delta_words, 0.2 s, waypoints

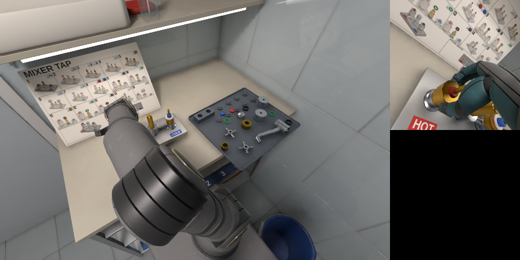R -236 508 422, 0 100 -1, -30 1 95, 36, tips 13 13 104, 20 62 106, 5 61 105. Base. Head -34 50. Camera 591, 0 76 64, 100 0 0

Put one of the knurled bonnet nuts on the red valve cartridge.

R left 1 up 1 near 1 tipaway 1 cw 35 tipright 1 close 15t501515497i499490498m500490497 B500500500 E499500
